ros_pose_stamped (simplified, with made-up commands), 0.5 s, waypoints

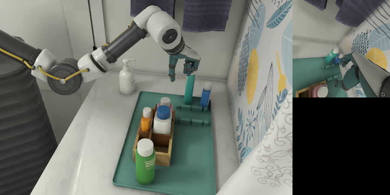R 606 -406 211, 0 1 -100, 98 22 0, 51, tips 16 13 124, 24 80 125, 7 79 125, -10 40 66, -21 39 58. Base. Camera 188 -989 674, 35 70 -62, 90 -44 1
pose: {position: {x: 0.6057, y: -0.4064, z: 0.2112}, orientation: {x: -0.626, y: -0.780, z: -0.003, w: 0.005}}
gripper: {position: 0.0510}
thumb: {thumb_x: 0.0156, thumb_y: 0.0135, thumb_z: 0.1244}
index: {index_x: 0.0238, index_y: 0.0796, index_z: 0.1255}
middle: {middle_x: 0.0066, middle_y: 0.0793, middle_z: 0.1252}
ring: {ring_x: -0.0101, ring_y: 0.0403, ring_z: 0.0655}
little: {little_x: -0.0214, little_y: 0.0391, little_z: 0.0579}
base: {forward: 0.0000, left: 0.0000, turn_left: 0.000}

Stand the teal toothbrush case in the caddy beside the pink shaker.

pose: {position: {x: 0.6979, y: -0.3431, z: 0.2017}, orientation: {x: -0.691, y: -0.723, z: -0.002, w: 0.001}}
gripper: {position: 0.0513}
thumb: {thumb_x: 0.0158, thumb_y: 0.0130, thumb_z: 0.1244}
index: {index_x: 0.0238, index_y: 0.0797, index_z: 0.1256}
ring: {ring_x: -0.0101, ring_y: 0.0404, ring_z: 0.0662}
little: {little_x: -0.0210, little_y: 0.0391, little_z: 0.0590}
base: {forward: 0.0000, left: -0.0001, turn_left: 0.001}
